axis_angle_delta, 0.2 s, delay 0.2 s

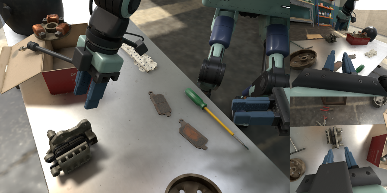R 514 -382 155, 31 -28 -91, -59 -80 5, 38. L 447 -55 137, 15 -97 -18, -99 -15 0, 26. Camera 810 -172 529, -65 -17 -74, -27 96 1

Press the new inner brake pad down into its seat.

right position: 2.7 -2.5 -4.8; rotation: -0.88 -0.47 0.04 5.6
left position: 0.0 0.0 0.0
